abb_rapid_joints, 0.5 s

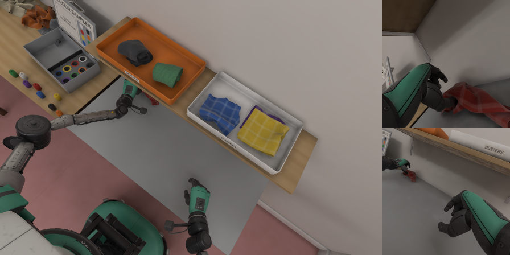R joints 48 81 -60 136 25 -27 71, 458 -138 142, 26 42 -87, 89 25 38, 18, tips 15 24 124, 15 70 126, 6 43 74, -10 40 66, -21 39 59. L joints 74 42 -96 62 -26 -47 130, 750 369 60, 70 19 -68, -61 -34 -72, 26, tips 15 -18 125, 15 -76 125, 6 -43 74, -10 -40 66, -21 -39 60. Torso joints 221. Base. Camera 322 -132 978, 38 15 -91, 58 -81 11
T_ROB_R: MoveAbsJ [47.8,80.6,-60.5,135.6,25.4,-27.2,71.5], vmax, fine, tool0;
T_ROB_R: g_MoveTo 17.6;
T_ROB_R: Set_thumb [15.0,24.1,124.5];
T_ROB_R: Set_index [15.4,70.0,125.8];
T_ROB_R: Set_middle [6.2,43.3,74.3];
T_ROB_R: Set_ring [-9.9,40.5,65.6];
T_ROB_R: Set_little [-21.5,38.9,59.2];
T_ROB_L: MoveAbsJ [73.8,41.7,-95.5,61.9,-25.6,-46.9,129.9], vmax, fine, tool0;
T_ROB_L: g_MoveTo 26.0;
T_ROB_L: Set_thumb [14.9,-18.5,124.5];
T_ROB_L: Set_index [15.4,-75.5,125.2];
T_ROB_L: Set_middle [6.2,-43.4,74.2];
T_ROB_L: Set_ring [-9.7,-40.0,65.8];
T_ROB_L: Set_little [-21.3,-39.3,59.7];
Set_torso [220.8];
Set_base [0.0,0.0,0.0];

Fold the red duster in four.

T_ROB_R: g_MoveTo 17.5;
T_ROB_R: Set_thumb [14.9,23.9,124.5];
T_ROB_R: Set_index [15.3,69.7,125.7];
T_ROB_R: Set_middle [6.1,43.4,73.8];
T_ROB_R: Set_ring [-9.9,40.5,65.1];
T_ROB_R: Set_little [-20.7,38.7,59.3];
T_ROB_L: MoveAbsJ [74.1,39.9,-94.7,55.7,-26.5,-42.6,131.4], vmax, fine, tool0;
T_ROB_L: g_MoveTo 26.2;
T_ROB_L: Set_thumb [15.0,-18.2,124.6];
T_ROB_L: Set_middle [6.2,-43.3,74.2];
T_ROB_L: Set_little [-21.1,-39.3,59.9];
Set_base [0.0,-0.1,0.0];
